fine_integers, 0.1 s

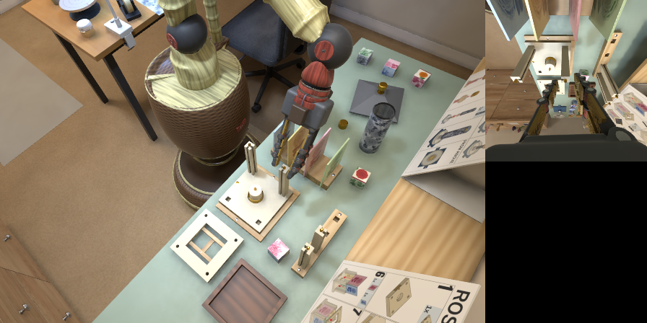R 538 -241 186, -3 -48 -88, 100 -5 0, 36. Camera 723 -582 848, -35 38 -86, 82 57 -9
53835,-24074,18557,19940,18975,-5160,3633

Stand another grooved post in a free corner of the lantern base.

54756,-24643,20646,18442,20184,-4785,3634
